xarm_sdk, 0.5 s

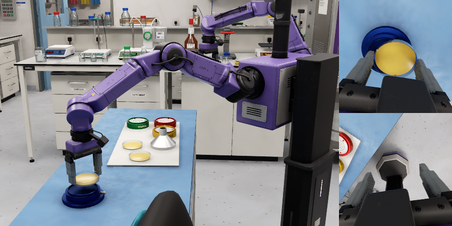R 508 -122 269, 0 0 -100, 0 -100 0, 94. L 263 777 69, 0 -1 -100, 0 -100 1, 84. Camera -724 1392 606, 68 -68 -28, -71 -70 -1
right.set_servo_cartesian([508.1, -122.3, 269.0, -180.0, 0.0, 0.0])
right.set_gripper_position(850)
left.set_servo_cartesian([263.5, 776.9, 69.2, 179.4, 0.0, -0.1])
left.set_gripper_position(763)

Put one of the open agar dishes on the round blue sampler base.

right.set_servo_cartesian([508.3, -122.6, 268.9, -180.0, 0.0, 0.0])
left.set_servo_cartesian([254.0, 794.5, 64.9, 180.0, 0.0, 0.0])
left.set_gripper_position(710)
